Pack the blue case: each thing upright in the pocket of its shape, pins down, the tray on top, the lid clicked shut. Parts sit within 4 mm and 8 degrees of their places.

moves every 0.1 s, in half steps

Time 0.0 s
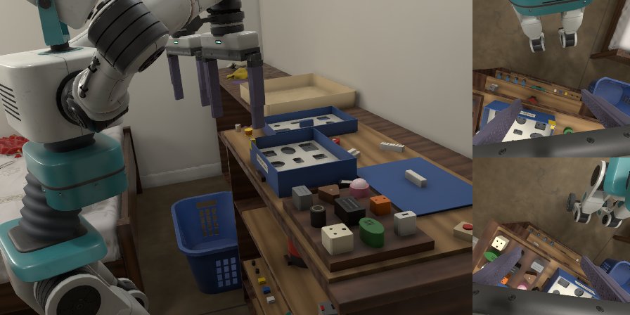C520 R495561472500600500440500580128e464509405 L464567551500600500440500580128e412510604

hold
R500494500 L500494500
R500480500e500480500 L500480500e500482500
R500464500e500464500 L500464500e500464500
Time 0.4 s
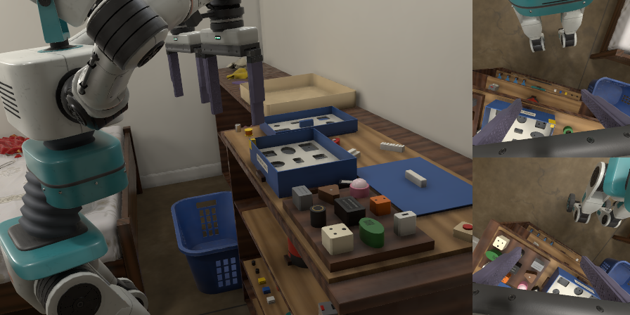C520 R495558472500600500440500580128e464507405 L464563551500600500440500580128e412508604

R500456500e500456500 L500456500e500456500
R500458500e500458500 L500456500e500458500
R500464500e502462498 L500464500e500460500
R500480500e502478498 L500482500e500476500
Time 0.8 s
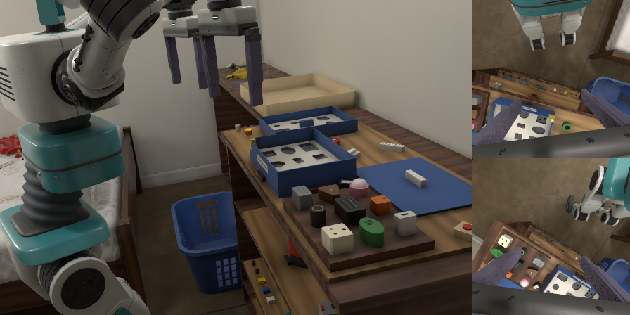C520 R495549472500600500440500580128e464498405 L464555551500600500440500580128e412499604

hold
hold
hold
hold
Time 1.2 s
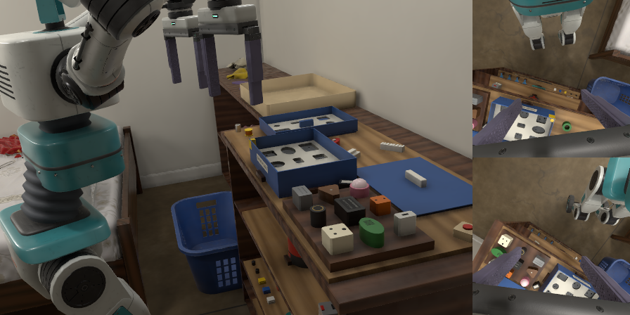C520 R495549472500600500439500580128e464497405 L464555551500600500440500580128e412498604

R500500500
B505500500
B515500500
B529500500
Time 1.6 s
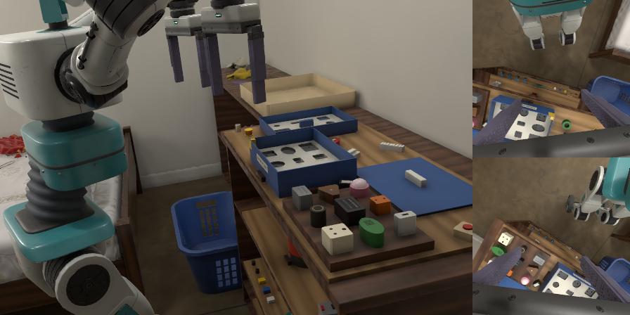C520 R498549474500600500440500580128e466497407 L467555553500600500440500580128e414498606

B542500500
B552500500
B558500500
B561500500
